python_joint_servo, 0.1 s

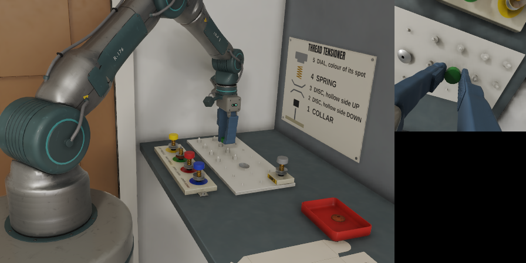R joints 15 47 79 0 54 33, 660 -166 54, -1 0 -100, 74 67 -1, 28. Torso joints 123. Base. Camera -550 -507 517, 89 32 -33, 34 -94 2
arm.servo_j([0.256, 0.826, 1.379, -0.006, 0.945, 0.585])
arm.gripper.move(0.028)
torso.move(0.123)
base.move(0.000, 0.000, 0.000)

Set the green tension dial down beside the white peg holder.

arm.servo_j([0.262, 0.850, 1.354, -0.009, 0.939, 0.595])
arm.gripper.move(0.000)
